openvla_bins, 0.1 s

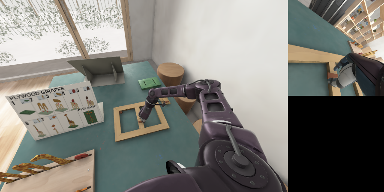R 6 159 654, -13 59 79, -49 66 -57, 14, tips 13 21 105, 13 57 106, 6 36 62, -9 34 55, -18 33 49. Base. Head -24 48. Camera 1445, 0 -67 -75

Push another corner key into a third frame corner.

128 128 128 127 138 138 43 128 128 128 128 128 128 128 128 128 128 128 128 128 128 128 128 128 128 128 128
